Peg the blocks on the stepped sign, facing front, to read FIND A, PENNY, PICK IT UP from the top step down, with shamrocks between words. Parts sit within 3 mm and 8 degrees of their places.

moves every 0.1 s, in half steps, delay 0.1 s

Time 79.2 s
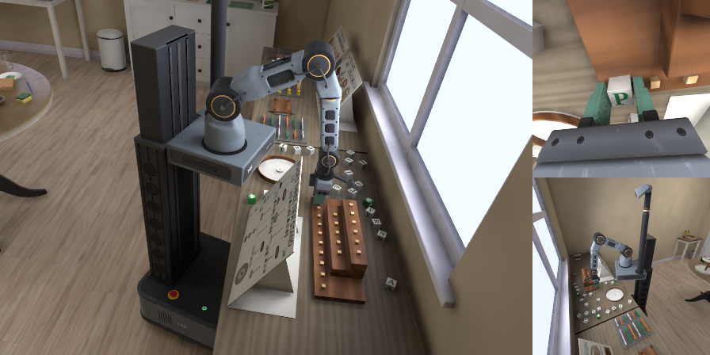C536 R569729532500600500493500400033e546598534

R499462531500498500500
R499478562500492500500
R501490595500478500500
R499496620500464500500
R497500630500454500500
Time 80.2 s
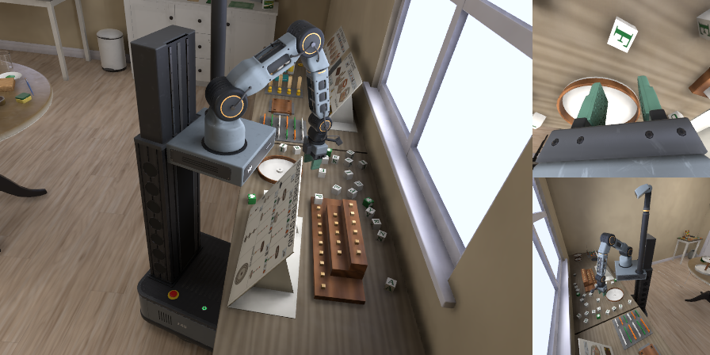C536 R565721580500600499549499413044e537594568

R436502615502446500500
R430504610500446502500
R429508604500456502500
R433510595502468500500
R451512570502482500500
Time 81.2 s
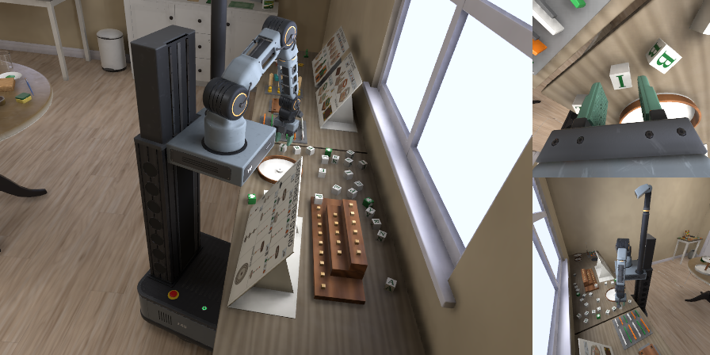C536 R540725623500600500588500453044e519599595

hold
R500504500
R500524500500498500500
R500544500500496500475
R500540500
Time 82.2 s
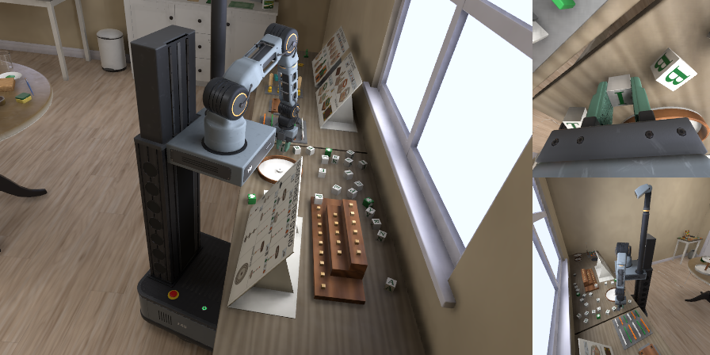C536 R541733623500600500589500455028e521606598

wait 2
R501484498
R507466488500504500500
R523456461500518500500
R541456432500536500500
R554464410500554500500
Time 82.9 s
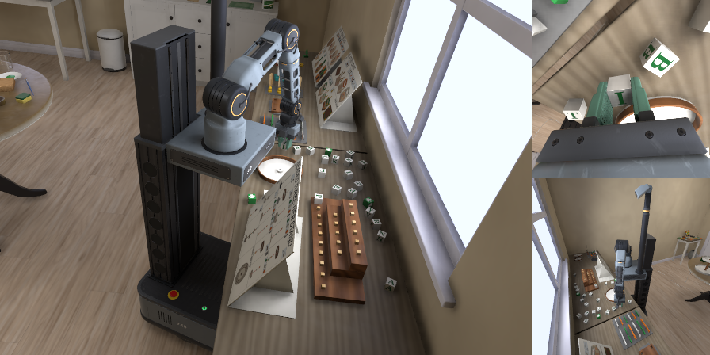C536 R543727619500600500586500450027e522600594

R562474398498570500500
R562482394498576500500
R560488391498578500500
R553488388498578499500
R546488384498574499500
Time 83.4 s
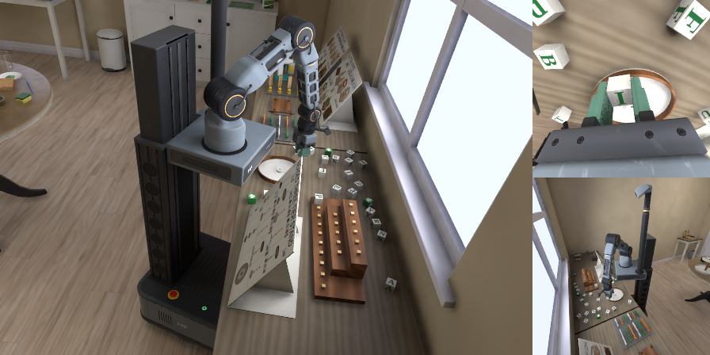C536 R559720591499600500539501408027e532593575

R536488380500558500500
R530488377500540500500
R519488376498520500500
R511488376
R504492375
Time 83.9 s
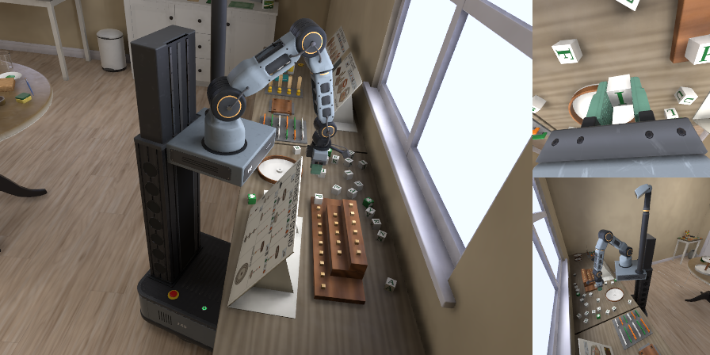C536 R568717558500600501492501400027e538589552

R502496376
R499506381
R499516395
R499524428
R501526463
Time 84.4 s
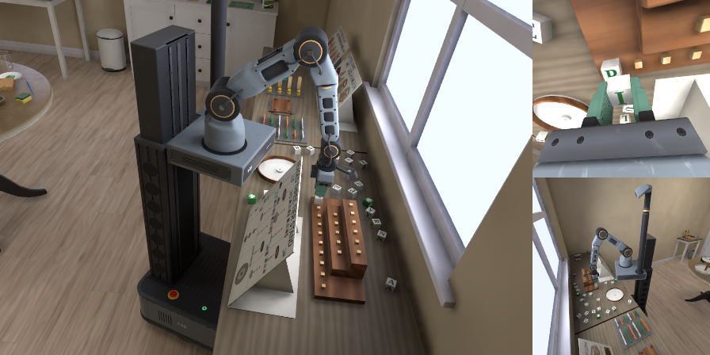C536 R568717525500600500492500400027e539589531

R501518487
hold
hold
hold
R500514500
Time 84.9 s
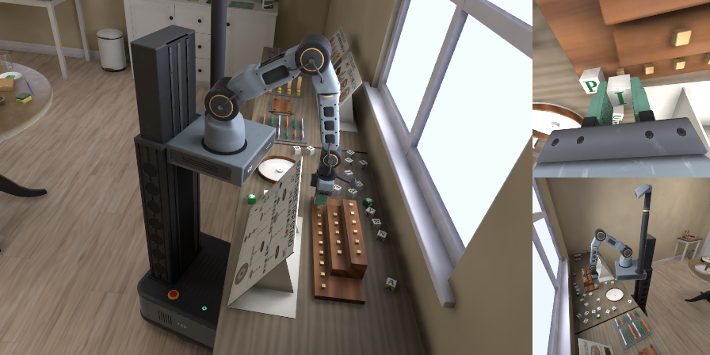C536 R568721521500600500492500400027e541592527

R500528500
R500530500
R500524500501500498500
R500522500
R500520500500500500500
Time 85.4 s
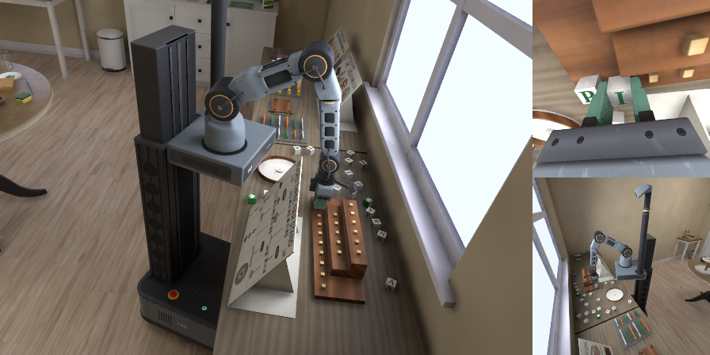C536 R568727521500600500493500400027e544597526

R500510500
hold
hold
R498502500500500500510
R500500500500500500506
hold
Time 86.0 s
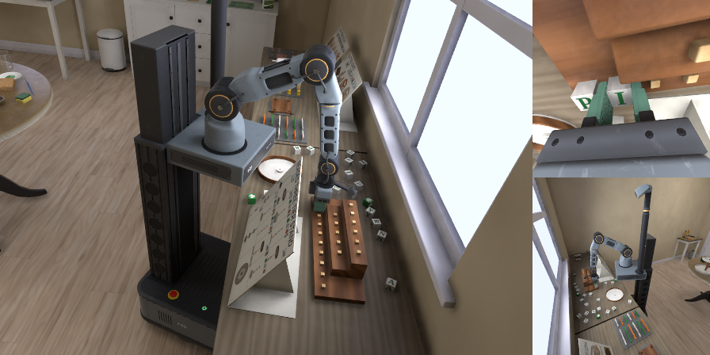C536 R568729521500600500493500400027e545599526

hold
hold
hold
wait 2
R500478500
R501456504500500500511
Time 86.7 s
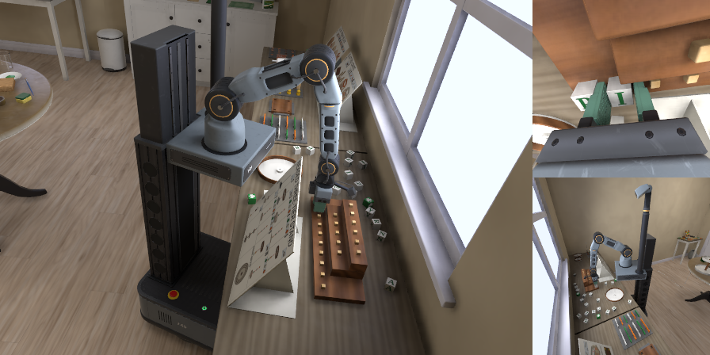C536 R568729521500600500493500400033e545599526

R503452520
R509460543500500502500
R517474576499500506500
R521486602500500508500
R522496616500498510500
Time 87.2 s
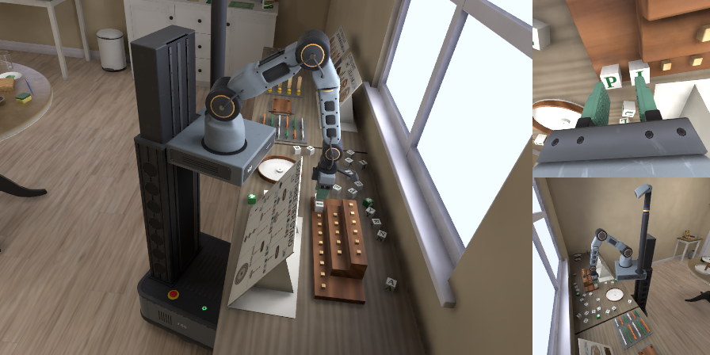C536 R570718530498600500492500400042e541590534

R523504618501498512500
R523508618503498514500
R523510618503500514500
R523510618501500512500
R523510618501498512500
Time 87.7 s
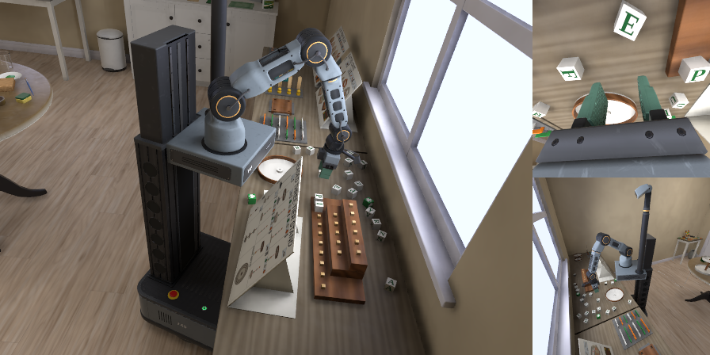C536 R576719563487599500494500400044e543596555

R523512620503498514500
R523514618503500512500
R521514610502500510500
R518516599502498508500
R515518570
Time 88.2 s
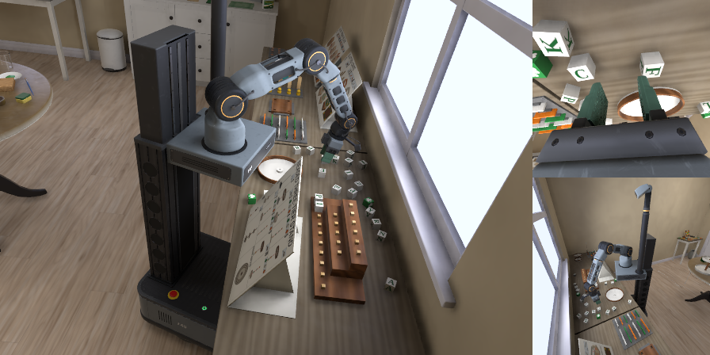C536 R583722595476597501495499400044e545610572

R511516543
R504508517
R501504504
hold
hold
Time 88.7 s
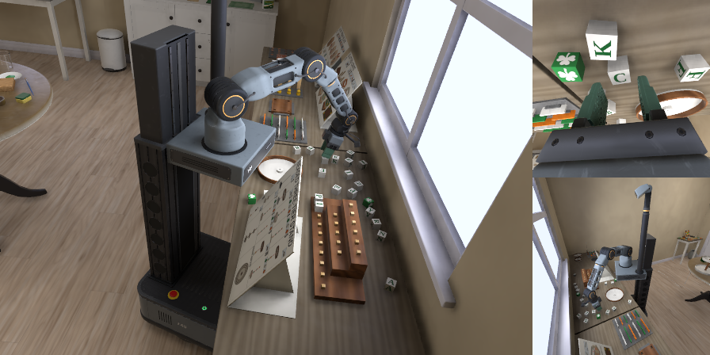C536 R585725606474597501495500400044e545618577

R502524500500502500500
R502546500500502500475
R502542500
R500522500
R500508498
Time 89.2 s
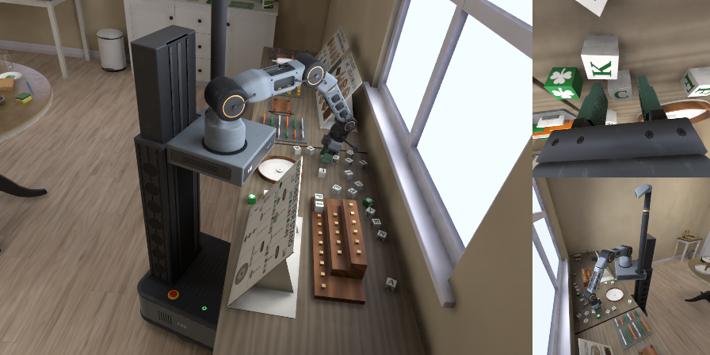C536 R585731606474597501494500400044e546624578

hold
R500500500
hold
hold
hold
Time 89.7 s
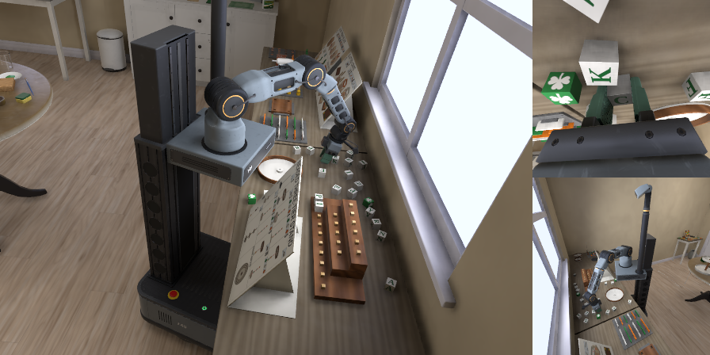C536 R586733606474597501494500400027e547625578

R499482496
R499462488
R493446456
R487440423
R483444397
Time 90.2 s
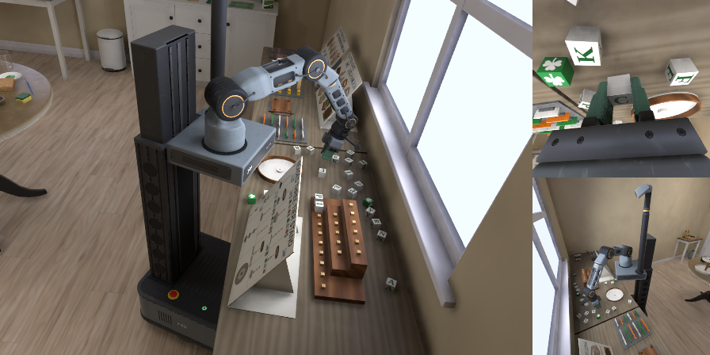C536 R584724599475597502494500400027e546617575

R480454384
R476464378
R477470374
R477480372
R477488372500502500500
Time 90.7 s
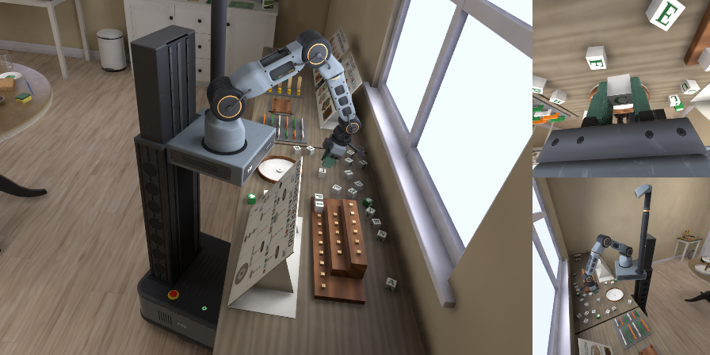C536 R578713567475597502494500400027e544598557

R477496372
R477504372
R476514370
R477520372
R476524378
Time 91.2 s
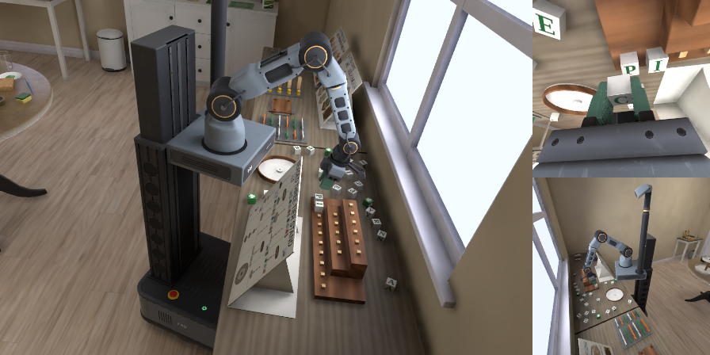C536 R571714531475597502493501400027e543593537

R478528392
R483526422
R490522451
R496512476
hold
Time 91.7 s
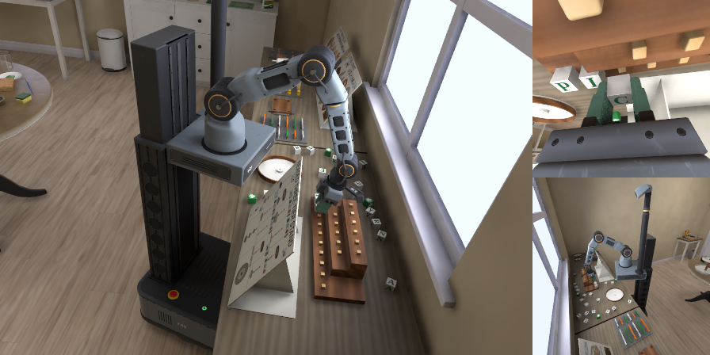C536 R567721510474597502494500400027e543598521

R500500500
hold
R500502500
R500516500
R500528500
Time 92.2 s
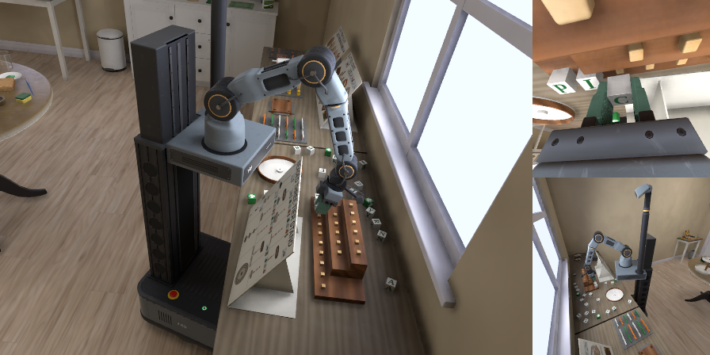C536 R567721509475597502494500400027e543598521

R500530500
R500524500
R498520500
R500518500
R500512500
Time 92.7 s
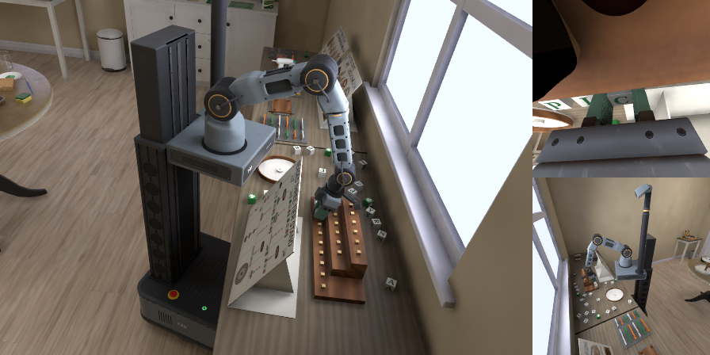C536 R566728510474597502494500400027e546604520

hold
hold
R500502500500500500510
R500502500500500500506
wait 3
R500500500
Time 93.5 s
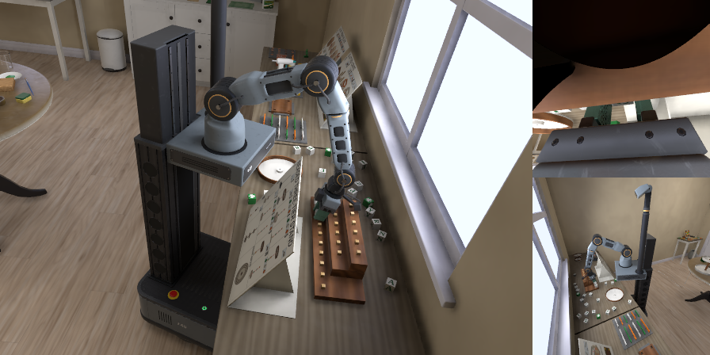C536 R567729510474597502493500400033e547605520

hold
hold
R500472500
R502446500500502500511
R506440501500504500500
R518446506500510498500
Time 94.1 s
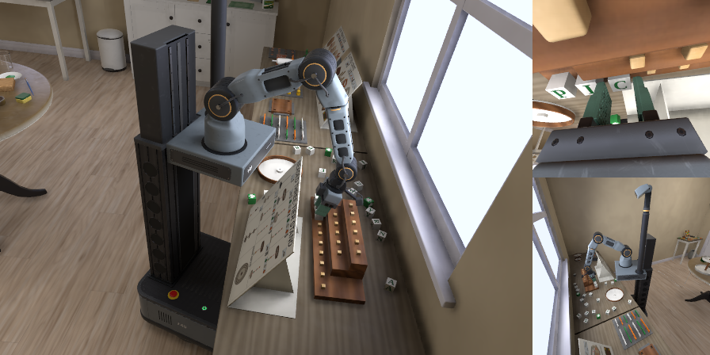C536 R567721510475597502493500400033e544600520

R545448526498528492500
R574452548497546488500
R591464562497560486500
R601480566494566483500
R601504568490568484500
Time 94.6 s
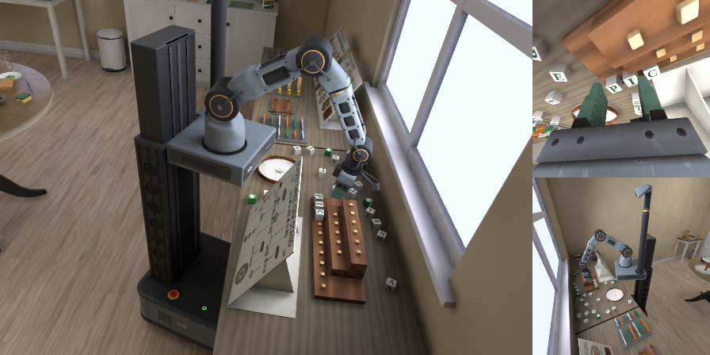C536 R585709520486599507455500411044e541593527

R599526568488568486500
R591544562489560488500
R578552551491548490500
R552546535494528493500
R530534520497512497500
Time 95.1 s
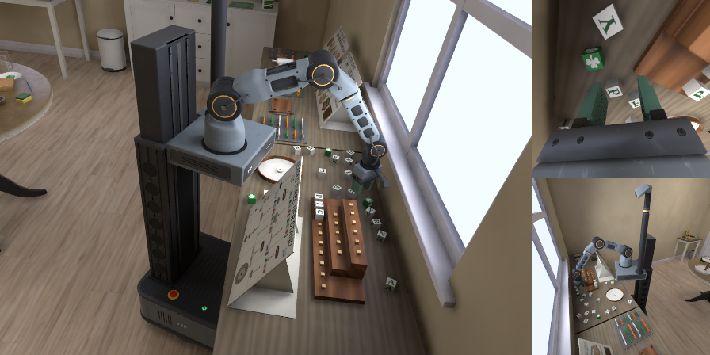C536 R609718536499600501415500447044e550606538

R513518509
hold
hold
hold
R513512495
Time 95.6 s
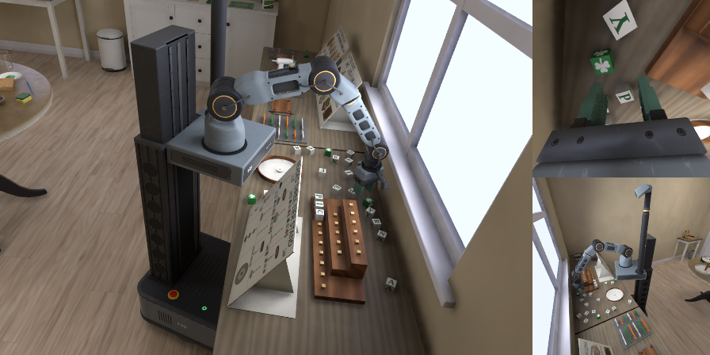C536 R612721538500600500414500449044e553612540

R527524491
R534534489500498500500
R537540491
R523542494
R508538498
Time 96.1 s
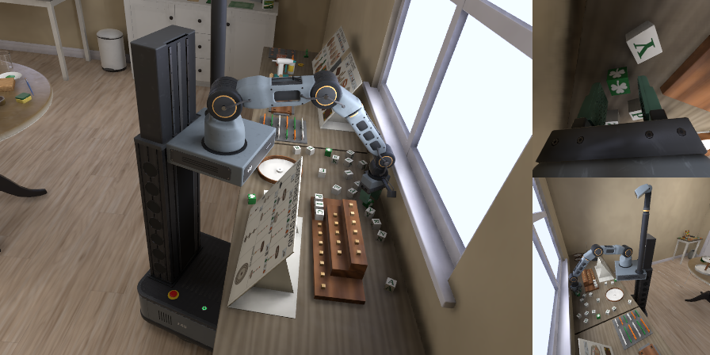C536 R619729536500600500414500449044e556623539

R500522500
hold
hold
R500498500500500500475
hold
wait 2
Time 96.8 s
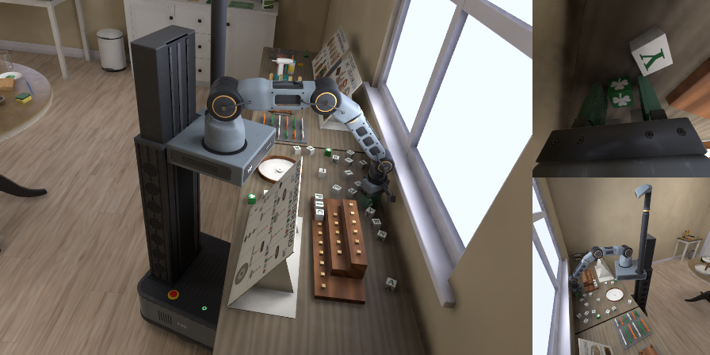C536 R620733536500600500414500449044e557628538

hold
hold
hold
hold
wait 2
R498484500
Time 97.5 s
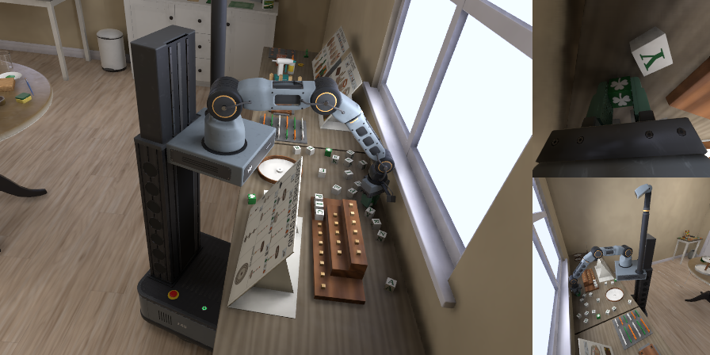C536 R620733536500600500414500449027e557628538

R494466501
R477448506
R459438510500502500500
R460424504500512500500
R467418490500524502500
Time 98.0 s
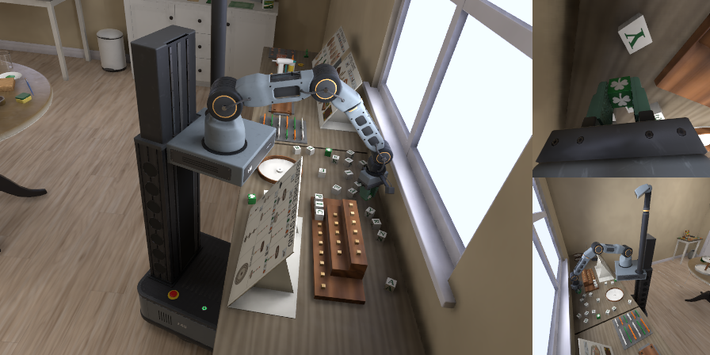C536 R616724537500600500414500449027e554615539

R458430463500550502500
R444446440499576502500
R435460427499590502500
R432472424500596500500
R431484422500598500500
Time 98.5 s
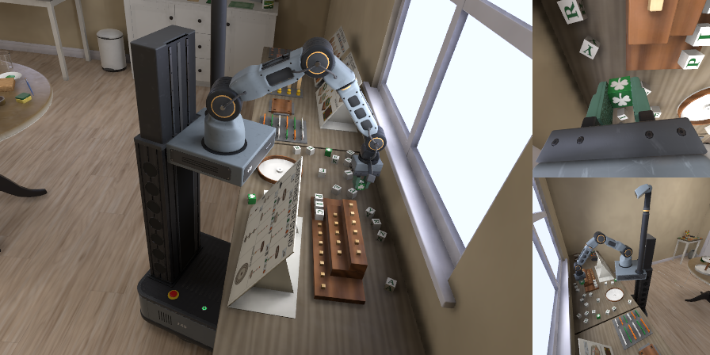C536 R601705526500600500400500501027e544595533

R429494423499598502500
R429506423499596502500
R432516424498596500500
R432526424500596500500
R435536427500594500500
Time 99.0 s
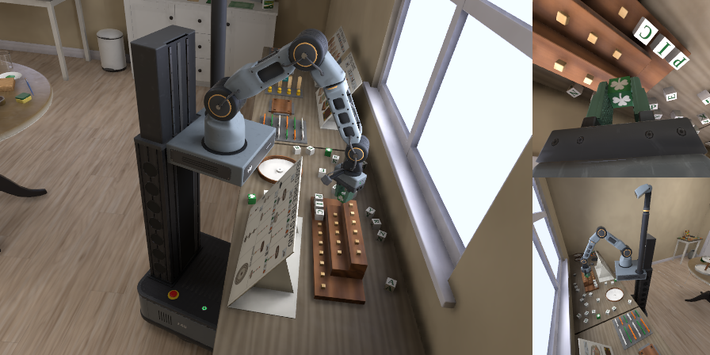C536 R581705505500600500442500582027e535587521

R438548431499582502500
R444558440499564502500
R463554460498538500500
R483540482498514500500
R495520495500504500500
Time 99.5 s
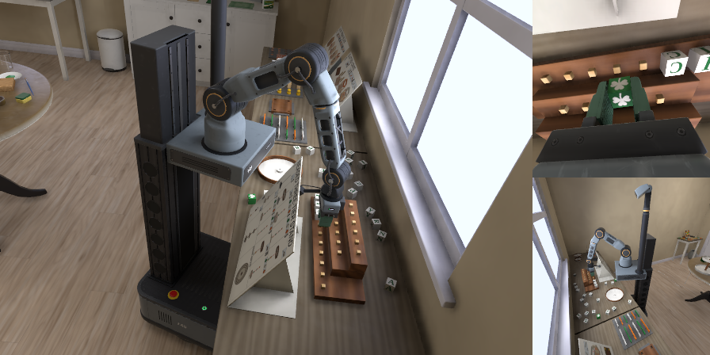C536 R566718488500600500506500600027e534593508

R500506498
hold
hold
R500514500
R500528500500498500500
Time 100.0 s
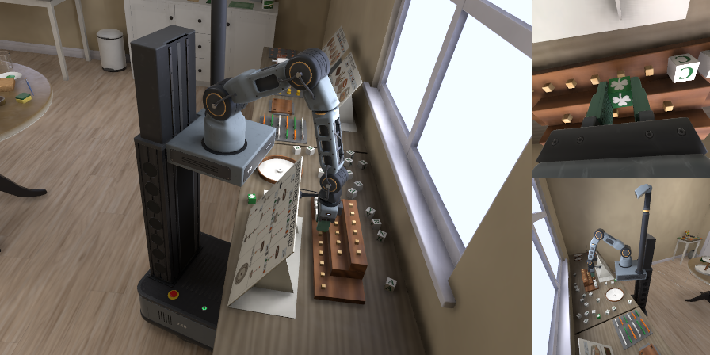C536 R565721487500600500508500600027e535595507

R500530500
R500524500
R500520500
R500518500
R500510500
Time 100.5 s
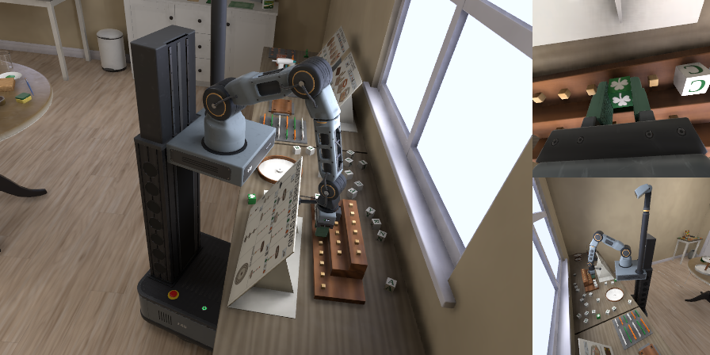C536 R565728487500600500507500600027e538601505

hold
hold
R500502500500500500510
R500500500500500500506
hold
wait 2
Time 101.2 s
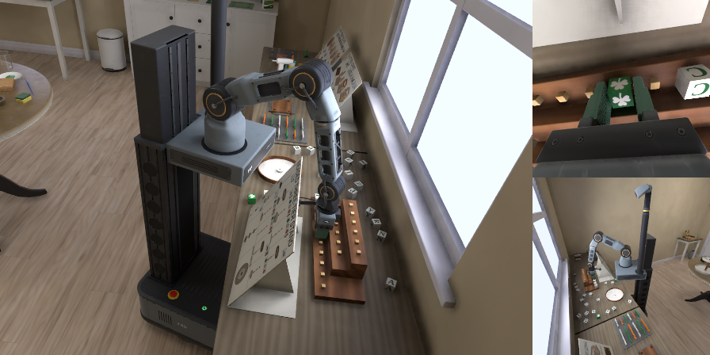C536 R565729487500600500507500600033e538602505

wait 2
R500478500
R501456504500500500511
R509444520
R521446542500498500500
R536454571499492496500
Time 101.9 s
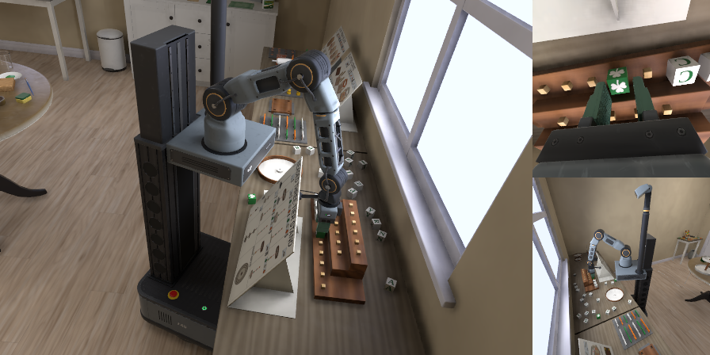C536 R566721489500600500507500600033e536595508

R545462598501486494500
R550470609500484492500
R552480611501482489500
R552490613501480489500
R555496614501480489500
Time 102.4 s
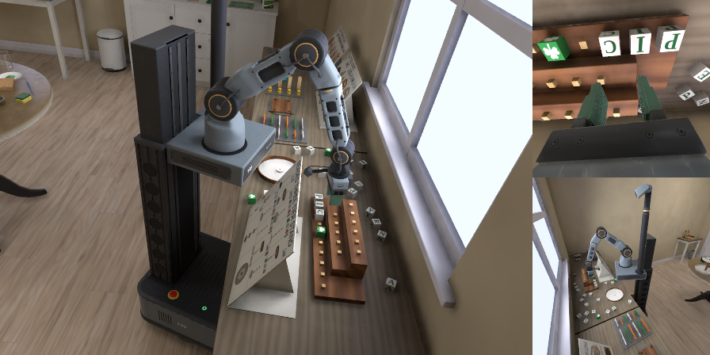C536 R578711515507600500495500600044e537588525

R553502615503480489500
R553510615503480489500
R553518615503482489500
R552524613503482489500
R552530611505480488500
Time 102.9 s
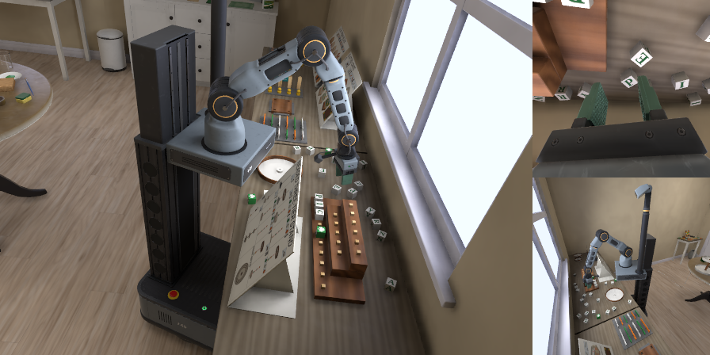C536 R593712546516599504476500597044e542592543

R550536609505480488500
R548538604504486491500
R541536593503492495500
R530532565501494498500
R517526537
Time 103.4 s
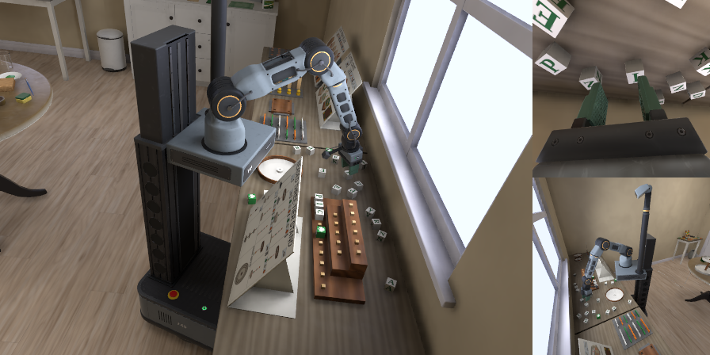C536 R606721575523597509462500593044e547605559

R508514517501500498500
hold
hold
hold
R502524500500498500500
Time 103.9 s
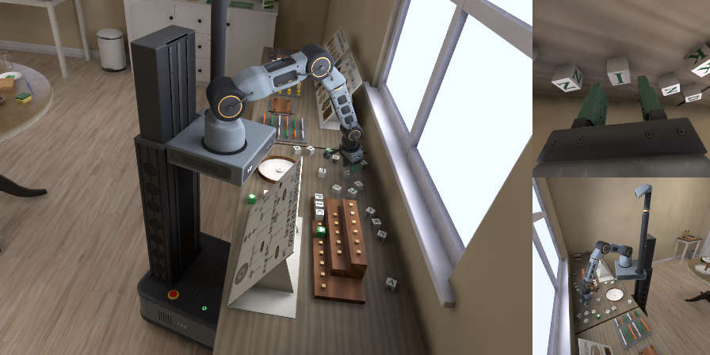C536 R609725580524597510461500592044e549610562

R502546500500498500475
R502542500
R502522500
R500510500
hold
